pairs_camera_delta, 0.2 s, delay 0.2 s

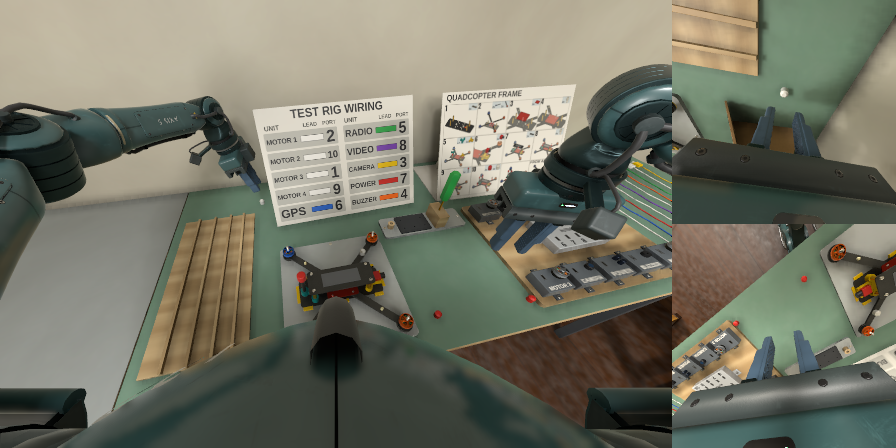R 284 31 365, 0 67 74, -99 -12 11, 28. L -233 -116 649, 27 61 75, -15 -74 66, 26. Base. Head 0 48. Camera 478, 0 -67 -74

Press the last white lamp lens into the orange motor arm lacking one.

R: position x=+0 y=+0 z=+0 | L: position x=+0 y=+10 z=+11 rotation rx=+0.2 ry=+0.0 rz=+0.1 | base forward=+0 left=+0 turn_left=+0.0
